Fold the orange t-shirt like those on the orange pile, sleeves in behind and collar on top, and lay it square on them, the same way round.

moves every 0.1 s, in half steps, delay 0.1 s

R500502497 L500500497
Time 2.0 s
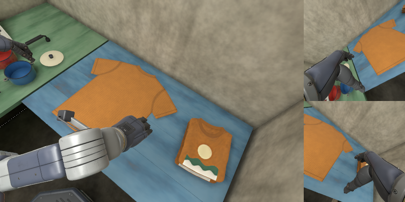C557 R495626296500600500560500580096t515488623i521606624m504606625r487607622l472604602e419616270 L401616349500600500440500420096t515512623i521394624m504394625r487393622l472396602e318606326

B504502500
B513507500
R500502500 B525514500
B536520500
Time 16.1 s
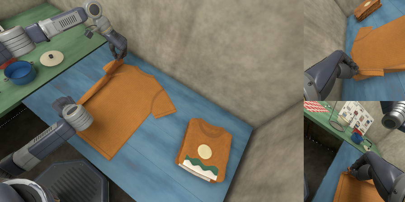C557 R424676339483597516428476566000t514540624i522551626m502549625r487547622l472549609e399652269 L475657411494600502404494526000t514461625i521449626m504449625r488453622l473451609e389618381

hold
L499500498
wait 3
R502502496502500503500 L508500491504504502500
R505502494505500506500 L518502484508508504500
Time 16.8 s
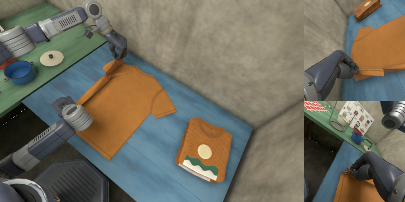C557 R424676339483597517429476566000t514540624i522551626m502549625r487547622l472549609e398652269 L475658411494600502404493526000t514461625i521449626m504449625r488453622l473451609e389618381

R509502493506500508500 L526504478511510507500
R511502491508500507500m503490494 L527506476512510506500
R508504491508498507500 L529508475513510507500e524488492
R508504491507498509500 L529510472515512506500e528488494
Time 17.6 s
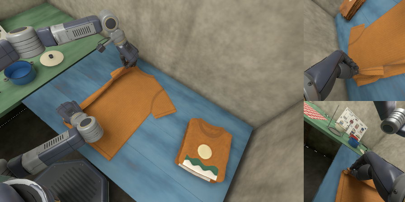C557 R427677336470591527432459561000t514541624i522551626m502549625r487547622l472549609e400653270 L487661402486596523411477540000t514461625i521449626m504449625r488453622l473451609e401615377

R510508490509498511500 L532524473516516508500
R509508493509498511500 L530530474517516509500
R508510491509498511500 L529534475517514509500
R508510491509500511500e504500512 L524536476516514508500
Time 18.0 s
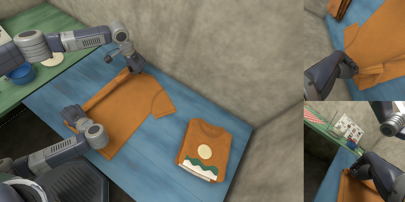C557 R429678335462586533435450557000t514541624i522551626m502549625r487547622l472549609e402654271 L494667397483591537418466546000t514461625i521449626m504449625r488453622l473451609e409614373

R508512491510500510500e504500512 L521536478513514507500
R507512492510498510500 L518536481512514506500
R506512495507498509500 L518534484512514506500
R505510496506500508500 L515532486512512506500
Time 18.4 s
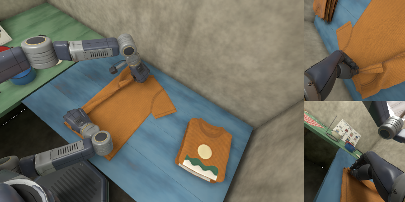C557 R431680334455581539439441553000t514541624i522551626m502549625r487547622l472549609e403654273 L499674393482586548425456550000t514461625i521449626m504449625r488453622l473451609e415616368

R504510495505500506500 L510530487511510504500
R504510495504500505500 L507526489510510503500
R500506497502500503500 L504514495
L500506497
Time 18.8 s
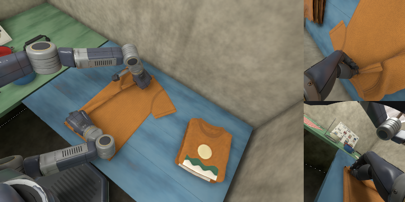C557 R432682333452577542442436551000t514541624i522551626m502549625r487547622l472549609e405655274 L501680391483582555431451552000t514461625i521449626m504449625r488453622l473451609e419618364

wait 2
L499500498
hold
Rm503490495 Lt506462480r500499500
R499500498t504525488i498486494m502496497r499506501l499505501 Lt504472487i499513494m500503497r499494500l498495501
Rt502501497i499507500m501511500r499514501l498513501 Lt502497496i500495499m500489500r499485501l497485501
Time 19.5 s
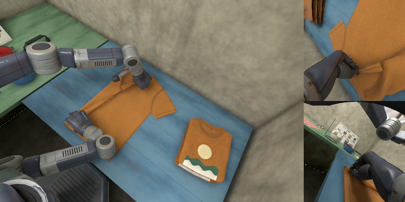C557 R432682333452577542442436550000t514541624i522551626m502549625r487547622l472549609e405655275 L501680391484581556431450552000t514461625i521449626m504449625r488453622l473451609e419619364

R499498498t501483500i499519500m502522500r499523501l500525500 L500500497t501516499i500485500m500483501r499477501l499475500
Rt500477501i496522500m501518500r500517500l501520500 Lt501522500i499479500m500479501r500482500l501481500
R500498497t500477502i497519499m502515500r502508499l502512499 L500500497t501523501i499481499r501491499l501490499
Rt500490500i499508499m501507500r501507499l501505499 Lt500510500i500490499m500493499r501493499l502495499
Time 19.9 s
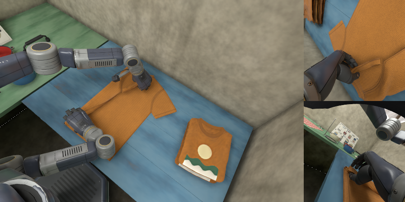C557 R431681333452577542442436550029t515525624i522569626m503568625r486568622l472573610e405655275 L501680391484581556431450552029t515475624i521432626m504430626r487431622l471428610e419619364

R499500498 L502500499t500502500i500497500m500499500
R499500498t500498500 Lr500496500
R499498498 L500500497i500501500
Lt500499500i500501500
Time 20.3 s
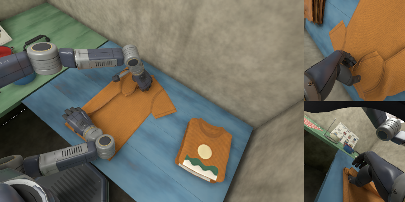C557 R432681333452577542442436550039t515520624i521574625m504573625r487574622l472576609e405655275 L502680391484581556431450552039t515480624i521426626m504426625r487426622l473425609e420618363

R500500500 L499498498
R500498500t500501500
L500500497
R499498498
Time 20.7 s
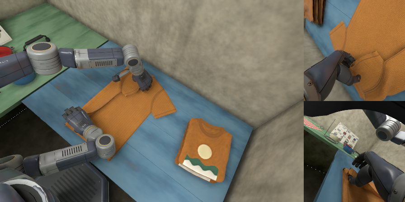C557 R432680333452577542442436550039t515520624i521574625m504573625r487574622l472576609e405655275 L502680391484581556431450552038t515480624i521427625m504427626r487426622l473425609e420618363

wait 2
R499502498
hold
R500502497 L500500497
R507502492499500496500 L510498490499498498500
R513502487494500492500e511514489 L521496481496496495500
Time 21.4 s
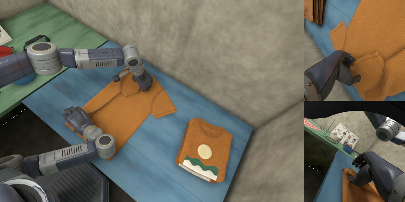C557 R432680333452577542442436550039t515520624i521574625m504573625r487574622l472576609e405655275 L502680391484581556431450552038t515480624i521427626m504427626r487426622l473425609e420618363

R518502484493500491500e518524481 L523494477495496494500
R522502483491500489500e522528480 L520492477494496492500
R524500482490500487500e524526482 L514486482493494491500
R524500482487502487500e524526479 L507482487490492490500
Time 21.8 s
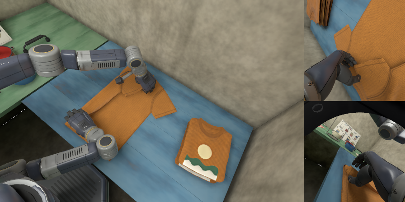C557 R436680330457582538438443553039t515520624i521574625m504573625r487574622l472576609e408660271 L507679386485584552427455552038t515480624i521427625m504427626r487426622l473425609e422618361

R524498482487502487500e524526479 L500476490487490493500
R524496482488504484500e527526479 L496470488485490491500
R527492479488504484500e533528477 L495464486485490491500
R528490478486506485500e543532474 L492462486485490491500
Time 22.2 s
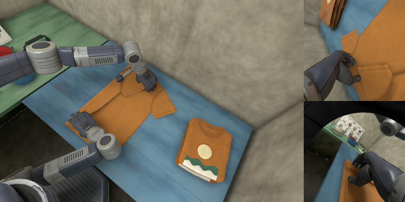C557 R442680326467589530433455560039t515520624i521574625m504573625r487574622l472576609e413665267 L508673383488589543421465550038t515480624i521427626m504427626r487426622l473425609e420617364

R534482479486508485500e559536472 L490462487485490491500
R536474482487508487500e575540472 L487464487485490491500
R530474487491508492500e574532478 L484472489487492493500
R523478490494506495500e562522482 L484482495491496495500
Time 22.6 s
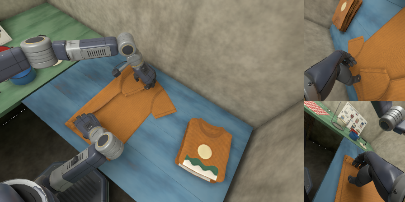C557 R450675321479595522432469567039t515520624i521574625m504573625r487574622l472576609e426673261 L506665380492594532415476547038t515480624i521427626m504427626r487426622l473425609e414616369

R519480492495504494500e559516487 L483486498493496498500
R518480494495504494500e558514490 L484486495493496498500
R517482492496504495500e557512491 L484486495495498496500
R515484493498504497500e551508494 L483488498496498498500e481494512
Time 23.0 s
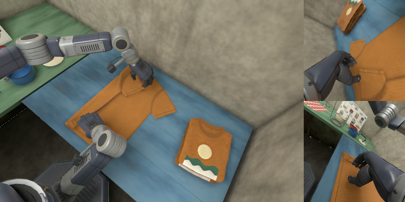C557 R455670319484597518434476571039t515520624i521574625m504573625r487574622l472576609e440677258 L503661379494596526413482546038t515480624i521427625m504427626r487426622l473425609e409617372

R512488496498504497500e544506494 L484490499496498498500
R510488497498502497500e542502495 L484490499496498498500
R512488496496502498500e540500497 L484492499496498498500
R512488496496502498500e540500497 L484492499496498498500
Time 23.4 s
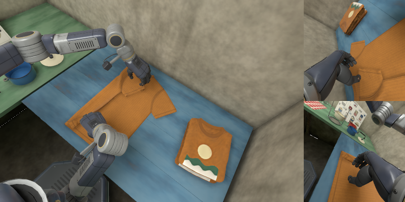C557 R458667318487598516435479573039t515520624i521574625m504573625r487574622l472576609e450678257 L499658379495597523412485545038t515480624i521427626m504427626r487426622l473425609e405616375

R512490496496504495500e542500495 L484492499496498498500
R514490495496504495500e546500494 L482490499494498499500
R521486491496504495500e555496495 L472484499493496498500
R533482490495508496500e565490495 L458480502491494495500
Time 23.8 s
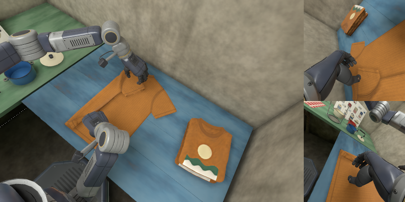C557 R461664317490599513437483575039t515520624i521574625m504573625r487574622l472576609e459678256 L496656379496598519411488544038t515480624i521427626m504427626r487426622l473425609e401617377

R539478488494510495500e571486493 L451476502488494494500
R544478488494512495500e574482491 L444474503488494494500
R550478489495512496500e571478490 L441476503488494494500
R553478489495512496500e567476491 L442480500486494495500
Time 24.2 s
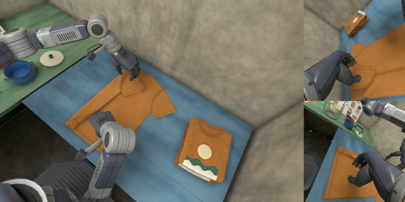C557 R470660315494599509442489580039t515520624i521574625m504573625r487574622l472576609e474675254 L486651380500599512409495541038t515480624i521427626m504427626r487426622l473425609e390619381

R552478492495514496500e561474493 L446482499489494499500
R551482494495514496500e554474494 L450484498493494501500
R549484495495512496500e548474490 L452486497496496501500
R548486496496510498500e546474487 L452488497496498501500
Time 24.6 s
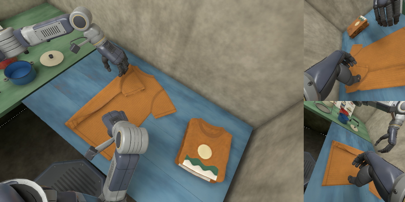C557 R481655313497600505450494586039t515520624i521574625m504573625r487574622l472576609e487670253 L474647379502600504407500537038t515480624i521427626m504427626r487426622l473425609e378622383

R546486497496510498500e543474484 L456490499496496501500
R542490498496510498500e541474481 L460492498
R539492498498508497500e537474479 L463494498498498501500
R534494499498508497500e533474477 L466496499497498502500
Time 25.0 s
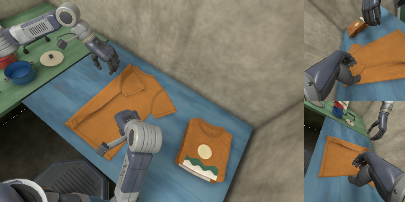C557 R492652313499600502457498590039t515520624i521574625m504573625r487574622l472576609e497664249 L465644379501600501406501534038t515480624i521427626m504427626r487426622l473425609e370623383

R527494499498506497500e525476480 L472496496
R514498499e514486489 L485498497
hold
R499502498
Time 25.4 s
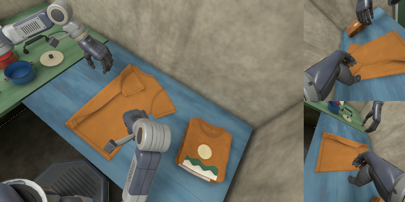C557 R498650313501600500460500592039t515520624i521574625m504573625r487574622l472576609e502660245 L459643379500600500406500534038t515480624i521427625m504427626r487426622l473425609e366623383

hold
Le497490502
Le485468507
Le477444510
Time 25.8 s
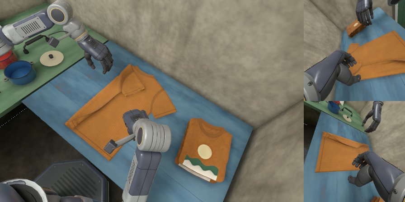C557 R498650313501600500460500592039t515520624i521574625m504573625r487574622l472576609e502660245 L459643379500600500406500534038t515480624i521427626m504427626r487426622l473425609e365623383

Le477428510
Le475422507
Le482428504
Le486432498
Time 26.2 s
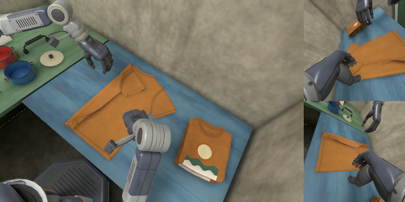C557 R498651313501600500460500592039t515520624i521574625m504573625r487574622l472576609e503660245 L459643379500600500406500534038t515480624i521427626m504427626r487426622l473425609e360608385

Le492434496
Le496456495
hold
hold
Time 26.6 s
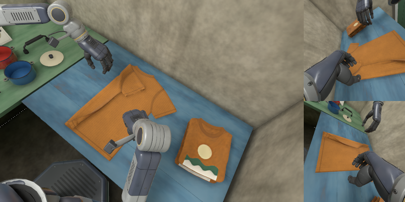C557 R498651313501600500460500592039t515520624i521574625m504573625r487574622l472576609e502660245 L459643379500600500406500534038t515480624i521427626m504427626r487426622l473425609e359595384

hold
hold
R509502508t500503500i500497500m500497500r500497500l500497500e511488494 L487508493
R522502521t500508499m500497499e523476490 L476514486
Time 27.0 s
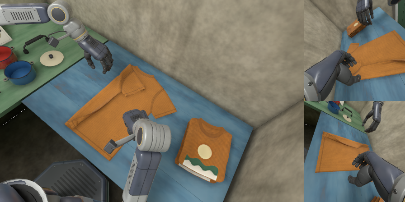C557 R498650313501600500460500592039t515520624i521574625m504573625r487574622l472576609e502660245 L459643379500600500406500533038t515480624i521427626m504427626r487426622l473425609e359595384

R529502528t500502500i500498500m500497500e528470491 L467520480501500502500
R533504530500502500500t500507499i500497500m500498500e528470494 L464522477
R536506533t501516496i499491498m500495499e524474504 L462524474500502500500
R539508538t500502500i500499500m500499500e518480514 L459528474501502502500
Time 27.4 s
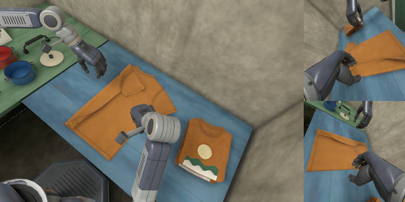C557 R505651320500600500461500592028t515527624i521570625m504570625r487571622l472573609e508654243 L452647374500600500406499534038t515480624i521427626m504427626r487426622l473425609e352595383

R542510541t500493501m500501500 L458530472501502502500
R542512541500500500500 L457532468500502503500
R542514544 L459534466500502503500
R544514544 L459536464
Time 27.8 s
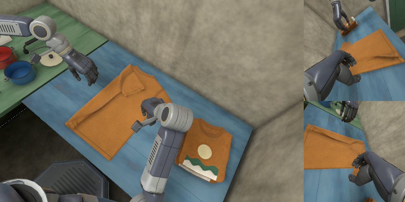C557 R514653329500600499461500592030t515524624i521569625m504570625r487571622l472573609e512650248 L443654368498600501406498535038t515480624i521427626m504427626r487426622l473425609e344597381

R546516546 L461538462501504502500e470504488
R543516545 L462538458
R540520545 L466536456500502503500
R540522545 L467536455500500503500
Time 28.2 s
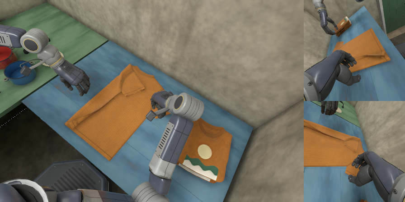C557 R523656338500600499461500592032t515523624i521570625m504570625r487571622l472573609e515646255 L435661361497600502407497537038t515480624i521427626m504427626r487426622l473425609e337599378

R539526543 L467538455
R536530540 L468538456501500502500e489496493
R534530537 L472538461502500503500
R533530535 L477538467
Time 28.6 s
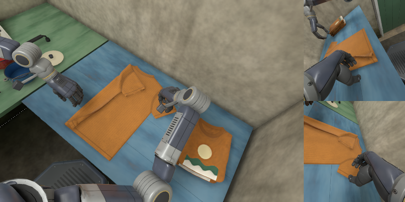C557 R533662349500600499461500592032t515523624i521570625m504570625r487571622l472573609e516641262 L428670350495600502407495537038t515480624i521427626m504427626r487426622l473425609e333600377

R529530534 L484538472
R525528529 L488536479500500503500
R521526524 L492536483
R519520521 L497532487
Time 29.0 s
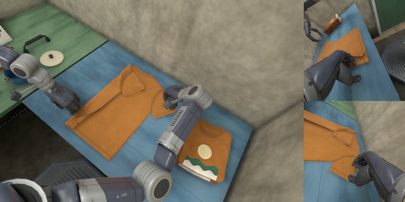C557 R539669356500600499461500592032t515523624i521570625m504570625r487571622l472573609e515638269 L424678345493600502407493537038t515480624i521427626m504427626r487426622l473425609e333602377

R509512511 L499520493
hold
R499502498
hold
hold
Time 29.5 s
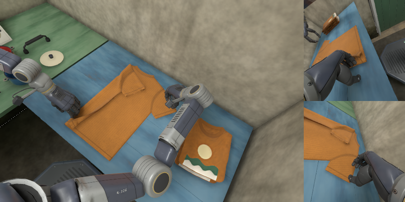C557 R541671358500600500461500592032t515523624i521570625m504570625r487571622l472573609e515636273 L424682344493600502407493537038t515480624i521427626m504427626r487426622l473425609e334605377

R499500498
hold
R499498498 L500502500
hold
hold
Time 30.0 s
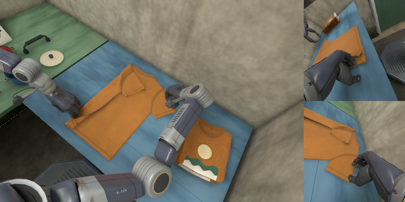C557 R541671358500600500461500592032t515523624i521570625m504570625r487571622l472573609e515636273 L424682344493600502407493537038t515480624i521427626m504427626r487426622l473425609e334605377

hold
L504502495
L510502490
L513502487e520502510
L515502483e521504511
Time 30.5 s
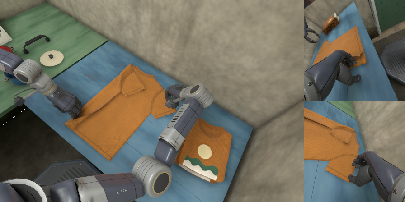C557 R541671358500600500461500592032t515523624i521570625m504570625r487571622l472573609e515636273 L426682343493600502407493537038t515480624i521427625m504427626r487426622l473425609e336605378

L516502482e524506512
L518502481e524510512
L521502481e527512512
L521502478e531512511
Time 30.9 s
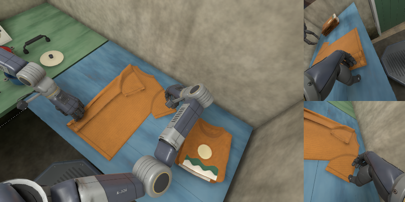C557 R541671358500600500461500592032t515523624i521570625m504570625r487571622l472573609e515636273 L430682339493600502407493537038t515480624i521427625m504427626r487426622l473425609e341607380

L521502478
L521502478
L521502478502502499500
L521502481
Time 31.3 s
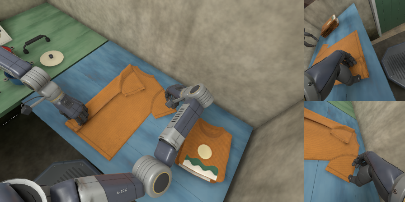C557 R541671358500600500461500592032t515523624i521570625m504570625r487571622l472573609e515636273 L435682335493600503407493537038t515480624i521427625m504427626r487426622l473425609e349610382

L518502481
L518502481
L518500481499502498500
L515502483
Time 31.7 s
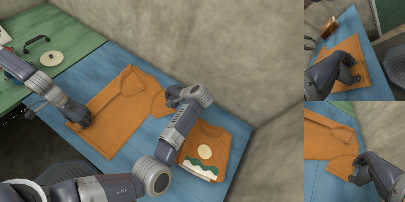C557 R541671358500600500461500592032t515523624i521570625m504570625r487571622l472573609e515636273 L439682331494600503408493538038t515480624i521427625m504427626r487426622l473425609e355613384

L513502487
L511502489
hold
hold
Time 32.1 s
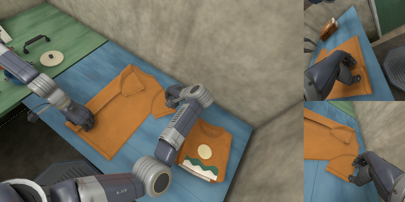C557 R541671358500600500461500592032t515523624i521570625m504570625r487571622l472573609e515636273 L442682328494600503408493538038t515480624i521427625m504427626r487426622l473425609e360615384

L499500498
hold
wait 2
R499504498 L505498494t500499500i500501500m500501500r500505500l500504500e512494503
R499506498 L513494487499502498500t501490498i500505499m500503499
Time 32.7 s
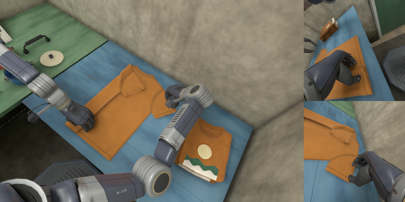C557 R541671358500600500461500592032t515523624i521570625m504570625r487571622l472573609e515636273 L442682328494600503408493538038t515480624i521427625m504427626r487426622l473425609e360615384

R500508500 L518490484t500497500i500504500m500504500r500503500l500503500
R500508500 L519490482500502497500t500492499i500505499m500503499r500501500
R499510498 L521492481499502496500t501482496i500510498m500506499
R499510498 L524494479t500498500i500502500m500501500
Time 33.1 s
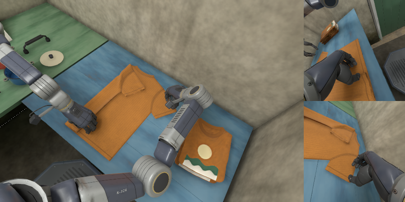C557 R541672359500600500461500592032t515523624i521570625m504570625r487571622l472573609e515637273 L447680325496600502408495540026t515473623i521432625m504431625r487430622l473428609e365615384

R499512498501502502500 L527494476499502498500t501492498i500505499m500504499
R499512498 L529496475500504497500t499512503i500494502m500498501
R500512497 L530496474500504497500t499509502i500495501
R502512499 L529496472499504498500i500495501e545500496
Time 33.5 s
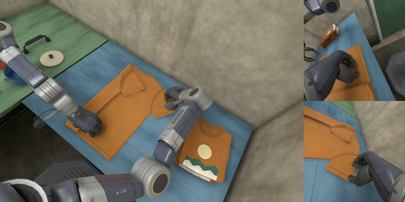C557 R541675358499600500462499592032t515523624i521570625m504570625r487571622l472573609e514638272 L453678320497600502409497542020t516469623i521434625m504433625r487430622l473428609e373617384

R500512500 L531498471499504498500
R499512498 L534498471499504498500
R499514498 L534498471498504497500
R499514498 L534498471499504496500
